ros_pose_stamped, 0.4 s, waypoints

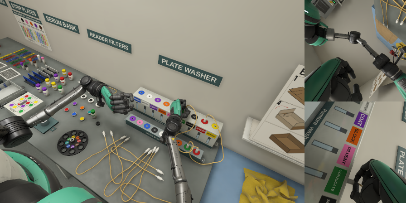R 683 -197 148, 85 -47 -25, 51 85 13, 0, tips 16 39 105, 19 52 108, 7 45 63, -10 43 55, -22 41 51. L 462 -37 279, 54 -84 10, 84 54 0, 6, tips 17 -32 106, 18 -62 108, 6 -44 74, -10 -40 66, -21 -39 59. Base. Camera 77 -306 754, 63 32 -70, 51 -86 7
right_pose: {position: {x: 0.6829, y: -0.1975, z: 0.1479}, orientation: {x: 0.249, y: 0.752, z: -0.113, w: 0.600}}
right_gripper: {position: 0.0000}
right_thumb: {thumb_x: 0.0162, thumb_y: 0.0392, thumb_z: 0.1051}
right_index: {index_x: 0.0189, index_y: 0.0525, index_z: 0.1082}
right_middle: {middle_x: 0.0067, middle_y: 0.0452, middle_z: 0.0627}
right_ring: {ring_x: -0.0104, ring_y: 0.0434, ring_z: 0.0554}
right_little: {little_x: -0.0225, little_y: 0.0415, little_z: 0.0509}
left_pose: {position: {x: 0.4620, y: -0.0371, z: 0.2794}, orientation: {x: 0.321, y: 0.590, z: -0.355, w: 0.650}}
left_gripper: {position: 0.0059}
left_thumb: {thumb_x: 0.0175, thumb_y: -0.0318, thumb_z: 0.1061}
left_index: {index_x: 0.0179, index_y: -0.0619, index_z: 0.1076}
left_middle: {middle_x: 0.0063, middle_y: -0.0436, middle_z: 0.0741}
left_ring: {ring_x: -0.0098, ring_y: -0.0399, ring_z: 0.0663}
left_little: {little_x: -0.0215, little_y: -0.0387, little_z: 0.0594}
base: {forward: 0.0000, left: 0.0000, turn_left: 0.000}

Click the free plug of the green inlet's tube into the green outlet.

right_pose: {position: {x: 0.6812, y: -0.1959, z: 0.1486}, orientation: {x: 0.249, y: 0.751, z: -0.114, w: 0.601}}
right_thumb: {thumb_x: 0.0182, thumb_y: 0.0402, thumb_z: 0.1042}
right_index: {index_x: 0.0200, index_y: 0.0525, index_z: 0.1053}
right_middle: {middle_x: 0.0068, middle_y: 0.0443, middle_z: 0.0658}
right_ring: {ring_x: -0.0104, ring_y: 0.0414, ring_z: 0.0614}
right_little: {little_x: -0.0214, little_y: 0.0405, little_z: 0.0539}
left_pose: {position: {x: 0.4621, y: -0.0371, z: 0.2790}, orientation: {x: 0.321, y: 0.590, z: -0.355, w: 0.650}}
left_thumb: {thumb_x: 0.0175, thumb_y: -0.0317, thumb_z: 0.1062}
left_index: {index_x: 0.0182, index_y: -0.0620, index_z: 0.1075}
left_middle: {middle_x: 0.0057, middle_y: -0.0436, middle_z: 0.0739}
left_ring: {ring_x: -0.0099, ring_y: -0.0395, ring_z: 0.0661}
left_little: {little_x: -0.0213, little_y: -0.0386, little_z: 0.0594}
base: {forward: 0.0001, left: 0.0000, turn_left: 0.000}
